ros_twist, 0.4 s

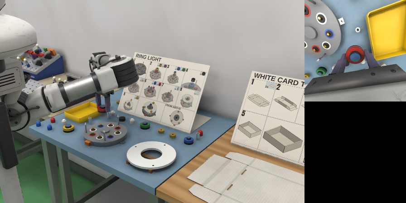R 712 115 68, 0 0 -100, 10 100 0, 53. Base. Camera -219 -927 668, 72 58 -38, 62 -78 -2

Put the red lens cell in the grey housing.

twist: {linear: {x: -0.156, y: -0.171, z: 0.005}, angular: {x: 0.00, y: -0.01, z: 0.00}}
gripper: {position: 0.043}
cmd_vel: {linear: {x: 0.000, y: 0.000}, angular: {z: 0.000}}
